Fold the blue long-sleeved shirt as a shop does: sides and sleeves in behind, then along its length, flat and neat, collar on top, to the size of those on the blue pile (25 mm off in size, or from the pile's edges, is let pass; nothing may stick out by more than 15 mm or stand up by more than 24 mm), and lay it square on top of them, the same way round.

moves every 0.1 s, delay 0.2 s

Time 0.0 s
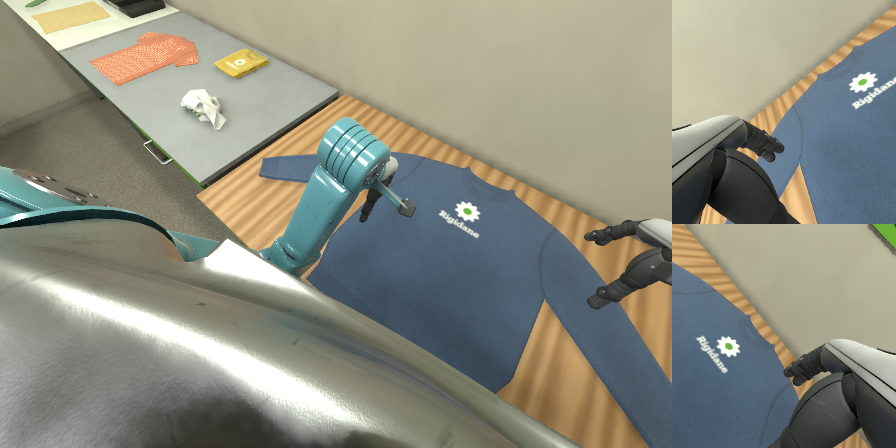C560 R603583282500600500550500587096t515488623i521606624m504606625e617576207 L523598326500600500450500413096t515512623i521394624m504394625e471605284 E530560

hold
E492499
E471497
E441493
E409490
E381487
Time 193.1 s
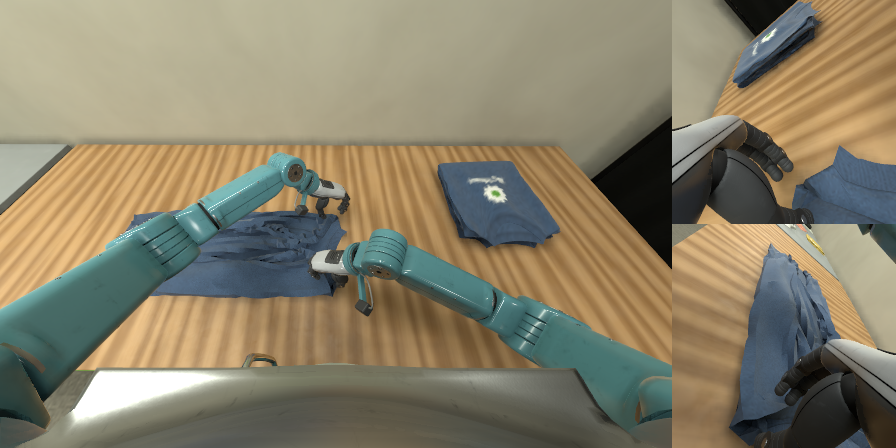C555 R497635306500600500410500543042t515518625i521575625m504575626e585600269 L499635358500600500409500459042t515482624i521425625m504425625e430579297 E500555

R501511499 L500510500500500500500
R501509500 L501509500
R500505501
hold
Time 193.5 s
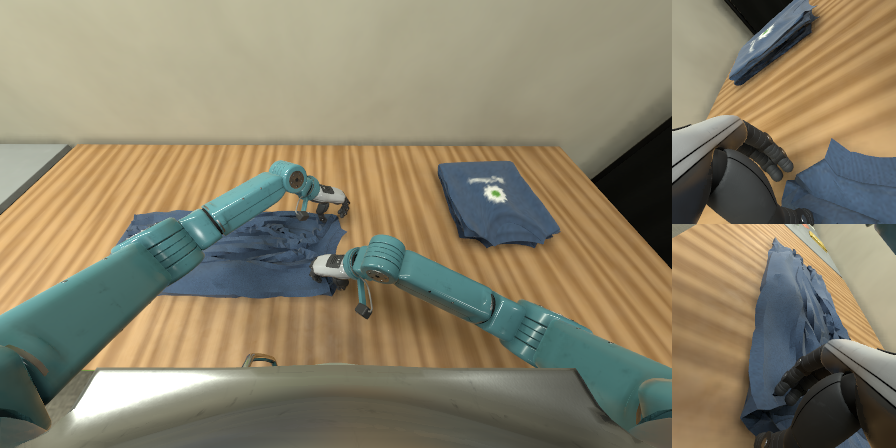C555 R498640305501600500410501543042t515518625i521575625m504575626e585600268 L500640358501600500409501459042t515482624i521425625m504425625e432581296 E500555

hold
R500500500
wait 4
R499500500
hold
hold
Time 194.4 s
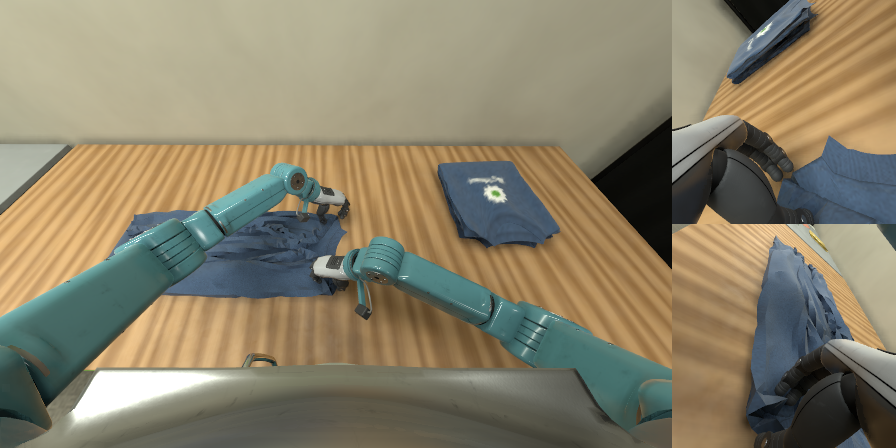C555 R498641306500600500410500543042t515518625i521575625m504575626e585600267 L500641358500600500409500459042t515482624i521425625m504425625e432581296 E500555

hold
R500501500 L500501500
R500503500 L500502500
R500505500 L500503500
R500505500 L500504500
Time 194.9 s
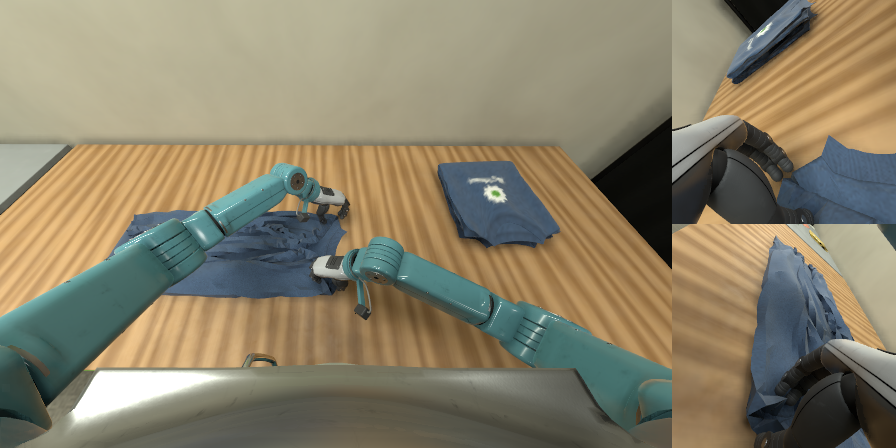C555 R498641306500600500410500543042t515518625i521575625m504575625e585601267 L500641358500600500409500459042t515482624i521425625m504425625e432581296 E500555

R501506500m500501500 L500504500
R501507500 L500504500
Ri500502501m500503501 Lt500500501
Ri500503501
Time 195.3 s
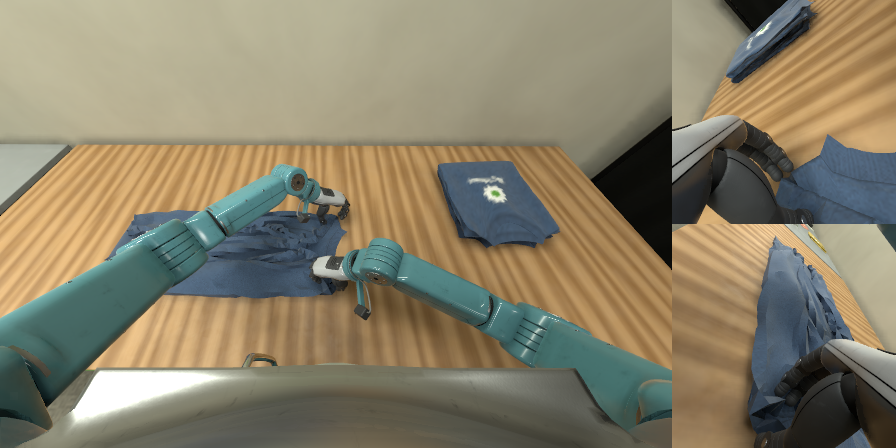C555 R497642306499600501410499543040t515518625i521574625m504574625e585601267 L500642358500600500409500459042t515482624i521425625m504425625e433581296 E500555

R502505499
Ri500504501
R501506500m500504502 Lt501499500
hold
Ri500504500
Rt500503500i500499501m500499501 Lt500496500i500503500m500503500
R500505500t501506499i500497500m500499500 L499504499m500501500
R499505501t500503500i500499500m500498500 L498504499t501488498i500507499m500503499
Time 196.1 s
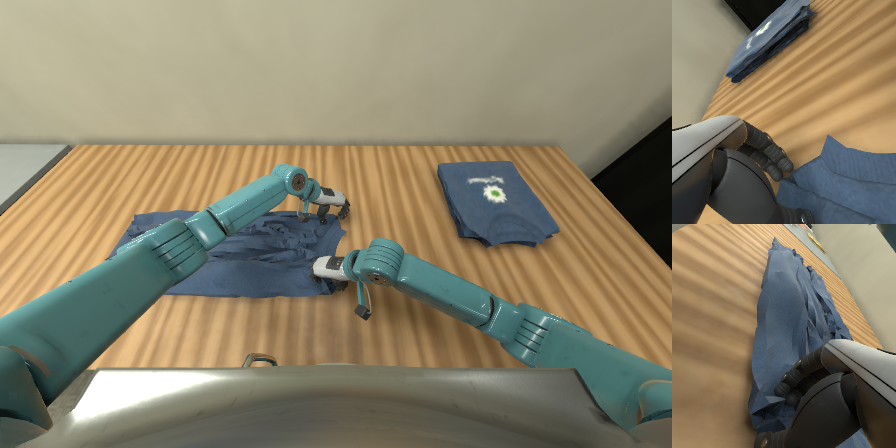C555 R497642306499600501410499543041t515519625i521574625m504574625e585601267 L500642359500600500409500459042t515482625i521425625m504425625e433581296 E500555

Rt500504500i500497500 L498503499t500495500i500503500m500504500
R500505500t501511498i500492499m500497500 L498503499t501492499i500504500m500503500
R500505500t500503500i500496500m500497501 L498503499t500500501i500501500m500501500
R500505501t500503500i500496500m500496501 L498503499t500497500i500504500m500504500
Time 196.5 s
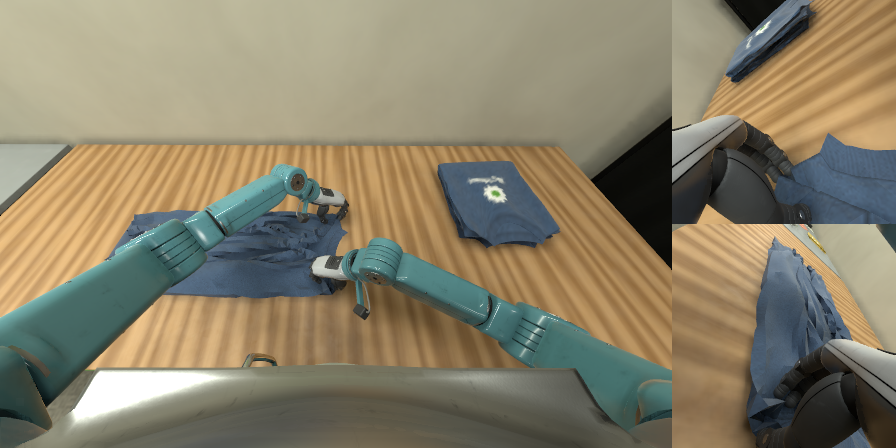C555 R497642306499600501410499543033t515523624i521571625m504571625e585601267 L499642358500600500409500459032t515476624i521431625m504428625e432581296 E500555

R500505501i500496501m500496501 L498503498t500496500
R500505500t500505499i500497499m500499500 L497504498t500496500i500504500m500504500
R500506500t501518495i500489497m500494498 Lt501496500i500504500m500504500
R500506501t503528489i499482493m500491496 L498503499t501496500i500505500m500504500
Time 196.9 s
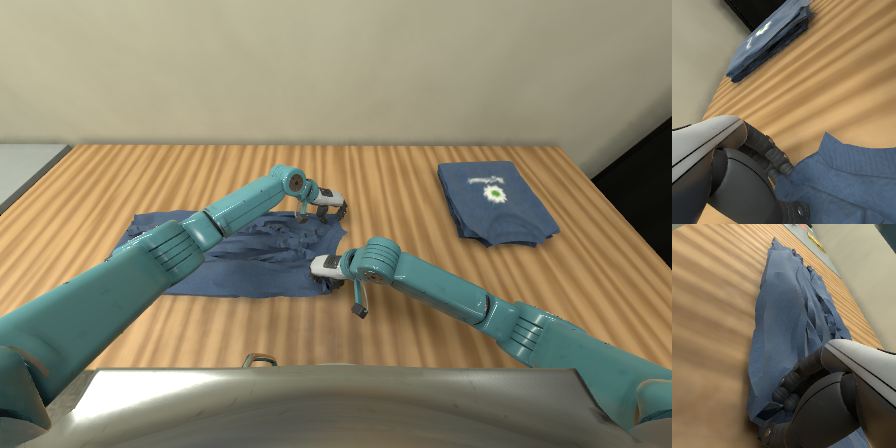C555 R496642307499600501410499543023t515528624i521566625m504566625e584601268 L498642358500600500409500459025t515474624i521434625m504432625e431582295 E500555

R500505501t503525489i499482493m500491497 L498503499i500504500m500504500
R500504501i499486495 L498503499t500496500i500505500m500505500
R500504501t503517492i500486495m500496499 L498503499t500496500
R499504501 L497503499t501496500i500505500m500505500
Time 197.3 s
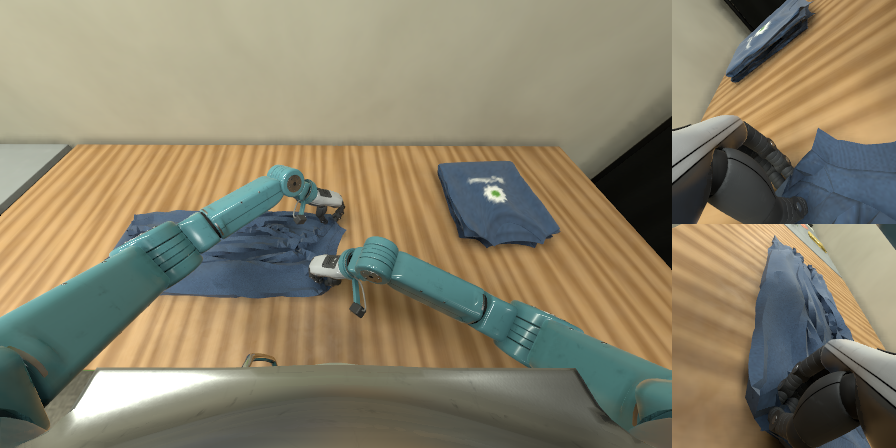C555 R495642307500600500410500543000t516543620i520558623m504558622e583601268 L497642357500600500409500459016t515470624i521439625m504437625e430582295 E500555

R499505501t503519492i500484494m501496500 L497504499t501495500i500505500m500505500
R499505501 Lt501495500i500506500m500505500
R499505500t502520491i498483494m500497500 L499503499t501495500i500507499m500505500
Rt502521490i498482493m500496499 Lt501494500i500507499m500505500
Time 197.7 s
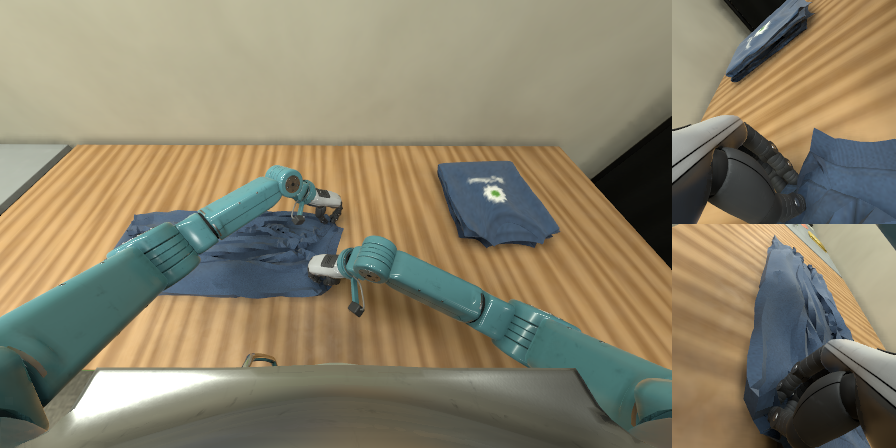C555 R494642307500600500410500543000t516544620i522558623m504554621e582601269 L497642357500600500409500459008t515466624i521444626m504443625e429582295 E500555

L499504500t501499500i500507499m500506500
Rt503522489i499482492m500496498 Lm500506499
Rt503523489 Lt501491498i499506498m500503498
Lt503478493i498512495m501506496
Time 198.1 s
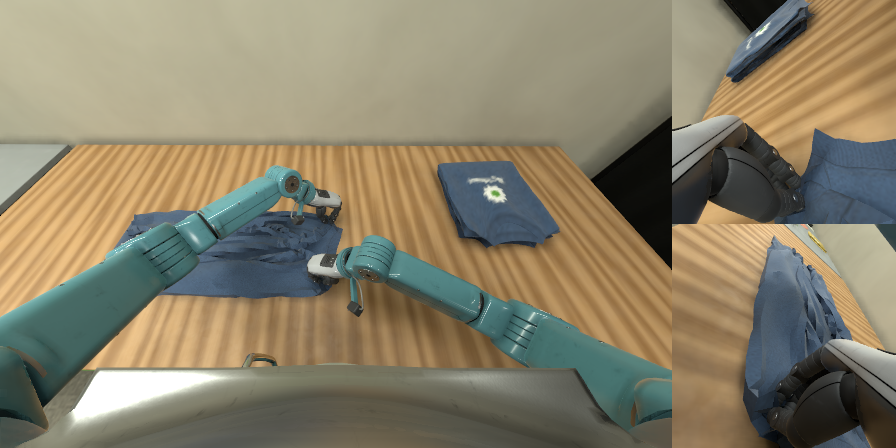C555 R494642308500600500410499543000t516543621i522557624m504553622e582601269 L496642357500600500409500459001t514464625i522448626m504447626e429582295 E500555

Lt504467486i497519491m501510494
Ri498481492 Lt505464482i497523488m501512493
Lt505465483
Rm500497499 L499503500i498516491
Rt503522489i491486494m501496499
